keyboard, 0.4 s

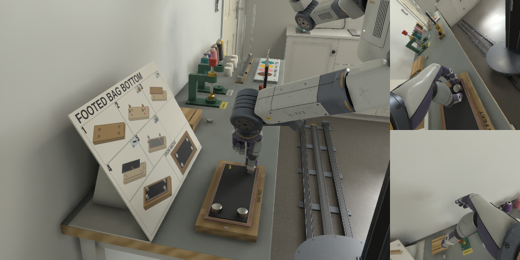R 119 56 1393, -53 57 -62, -71 11 70, 96, tips 15 -12 123, 21 106 124, 4 106 125, -13 107 122, -28 104 102. L 153 472 776, 0 100 -1, -20 -1 -98, 26, tips 15 -26 125, 24 -67 125, 6 -67 126, -10 -40 63, -22 -39 58. Base. Camera 515, 1 43 90, 100 -2 0

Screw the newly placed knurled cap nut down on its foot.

L> d1 q29 x1 ring 0 0 3
